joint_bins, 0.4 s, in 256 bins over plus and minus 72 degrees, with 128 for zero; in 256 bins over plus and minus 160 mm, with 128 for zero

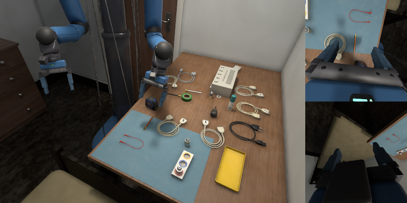R joints 12 -27 134 7 -85 157, 348 -243 209, 39 5 -92, -20 98 -4, 94. L joints 1 -12 115 15 -89 145, 413 162 163, 24 -26 -93, -59 -80 7, 94. Torso joints 816. Base. Camera 1064 88 692, -77 9 -64, 12 99 0

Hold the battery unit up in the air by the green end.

129 129 127 129 128 124 146 129 129 127 127 128 124 184 128 128 128 128
